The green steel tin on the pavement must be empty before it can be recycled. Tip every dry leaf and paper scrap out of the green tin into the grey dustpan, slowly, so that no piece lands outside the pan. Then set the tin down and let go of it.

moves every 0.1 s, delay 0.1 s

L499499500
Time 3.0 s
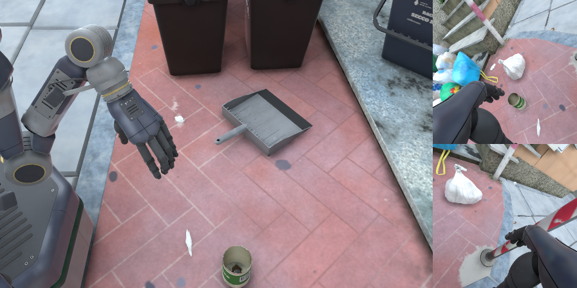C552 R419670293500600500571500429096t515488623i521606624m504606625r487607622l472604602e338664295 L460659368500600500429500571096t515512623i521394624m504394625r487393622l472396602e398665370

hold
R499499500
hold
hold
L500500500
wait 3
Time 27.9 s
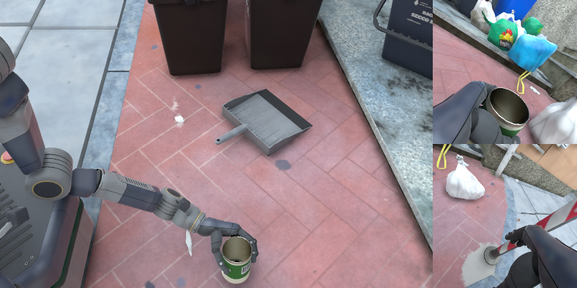C552 R419682293500600500571500429096t515488623i521606624m504606625r487607622l472604602e338676295 L512735340538531413408500460057t516491624i521419625m504417625r488415622l473412609e407676368

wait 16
Lt499489499
hold
hold
hold
hold
hold
L502493503498496502500
L504486507496493504500
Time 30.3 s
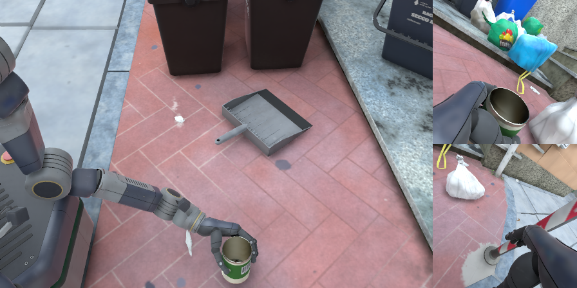C552 R419682293500600500571500429096t515488623i521606624m504606625r487607622l472604602e338676295 L512735340538531413408500460057t516491624i521419625m504417625r488416622l473412609e407676368

L507482512494490505500
L509480517493487506500
L510479521492486507500
L511481524492486507500
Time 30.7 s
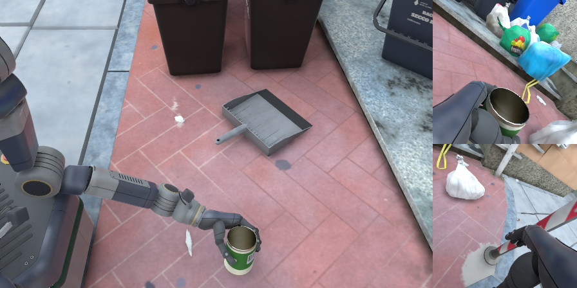C552 R419682293500600500571500429096t515488623i521606624m504606625r487607622l472604602e338676295 L516727347551527418418487445057t516491624i521419625m504417625r488416622l473412609e399677370

L513483528492486507500
L513484530491486507500
L513485533490486507500
L514487536490486506500
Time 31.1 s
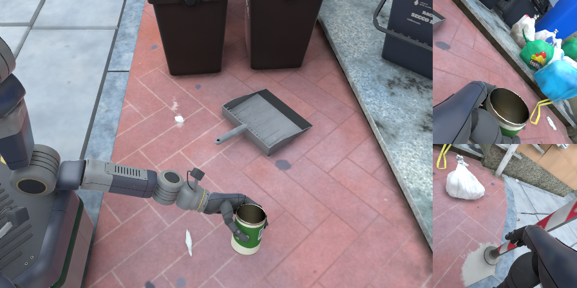C552 R419682293500600500571500429096t515488623i521606624m504606625r487607622l472604602e338676295 L522719360564523427433471432057t516491624i521419625m504417625r488416622l473412609e398677371

L514489538490486506500
L514491539490487507500
L514492542490487507500
L513494543490486506500
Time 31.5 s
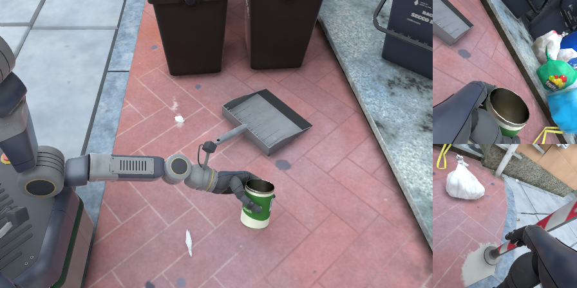C552 R419682293500600500571500429096t515488623i521606624m504606625r487607622l472604602e338676295 L528715375575520437449456426057t516491624i521419625m504417625r488416622l473412609e403677369

L513495544490486506500
L513495545489487506500
L513496546489487505500e531494502
L512497546489487505500
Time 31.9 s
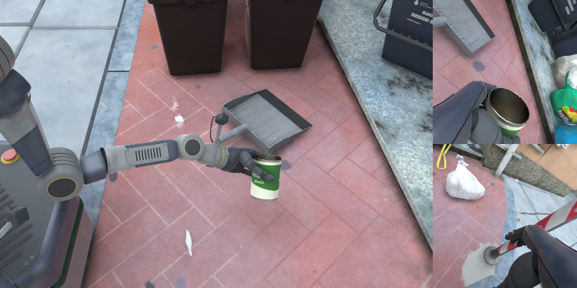C552 R419682293500600500571500430096t515488623i521606624m504606625r487607622l472604602e338676295 L536713398586518452472438426057t516491624i521419625m504417625r488415622l473412609e417674368

L511498546489487505500
L511499545489487505500
L510499545488488505500
L508499545488488504500
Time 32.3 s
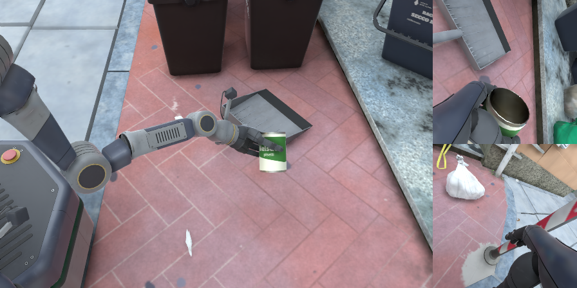C552 R419682293500600500571500430096t515488623i521606624m504606625r487607622l472604602e338676295 L541713419592518466491425435057t516491624i521419625m504417625r488415622l473412609e433669372

L507500545488488504500
L506501542488488503500
L504500538489489503500
L502500532490490502500
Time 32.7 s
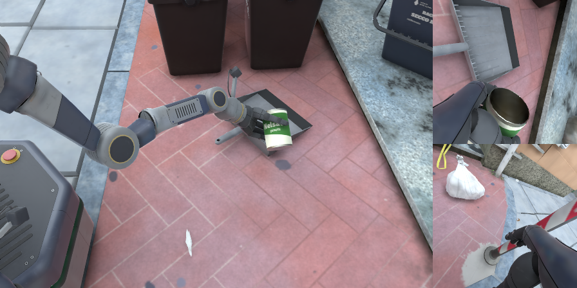C552 R419682293500600500571500430096t515488623i521606624m504606625r487607622l472604602e338676295 L545713439596518480506414450057t516491624i521419625m504417625r488415622l473412609e445660382

L501500525492492501500
L500500517494495501500
L499499508497497501500
L499499502
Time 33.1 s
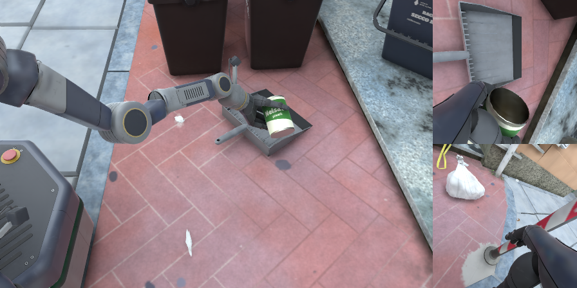C552 R419682293500600500571500430096t515488623i521606624m504606625r487607622l472604602e338676295 L545714449598518488512409460057t516491624i521419625m504417625r488415622l473412609e449656389

hold
hold
hold
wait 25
L501500501496497499500
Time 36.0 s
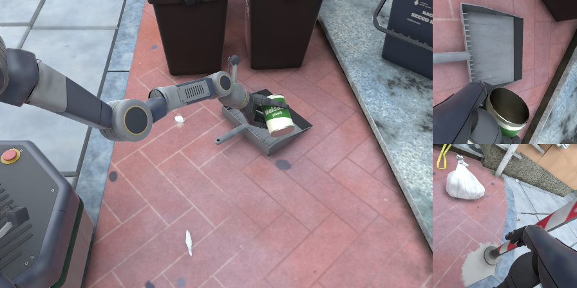C552 R419682293500600500571500429096t515488623i521606624m504606625r487607622l472604602e338676295 L545714450598518489513409461057t516491624i521419625m504417625r488415622l473412609e449656389

L502502502491494498500
L501503504488492498500
L501502505487491497500
L501501504487491496500
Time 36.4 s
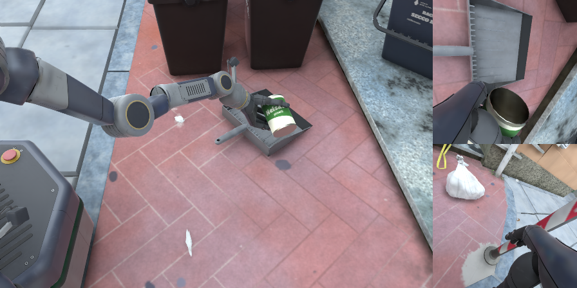C552 R419682293500600500571500430096t515488623i521606624m504606625r487607622l472604602e338676295 L546715451599515496513404475057t516491624i521419625m504417625r488415622l473412609e450653392

L500501504488491496500
L501499504490493497500
L500498504492494497500
L499499502493495497500
